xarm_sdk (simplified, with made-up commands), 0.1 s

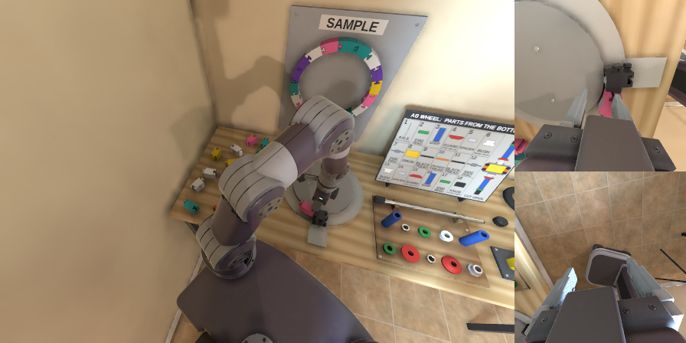R 197 -383 835, 0 0 -100, -90 -43 0, 94. L 424 100 793, 0 -1 -100, -98 -22 0, 47. Base. Head 40 54. Camera -2 46 1493, 45 38 -81, 64 -77 0
right.set_servo_cartesian([197.2, -383.0, 835.2, -179.8, 0.0, -64.7])
right.set_gripper_position(850)
left.set_servo_cartesian([424.1, 100.0, 793.4, -180.0, -0.6, -77.5])
left.set_gripper_position(422)
base.move(0.0, 0.0, 0.0)
head.move(40.0, 54.0)

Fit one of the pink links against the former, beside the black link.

right.set_servo_cartesian([197.5, -383.0, 835.1, -179.8, -0.1, -64.7])
left.set_servo_cartesian([424.8, 99.7, 779.5, -179.7, -0.4, -77.5])
base.move(0.0, -0.2, 0.0)
head.move(39.8, 54.0)
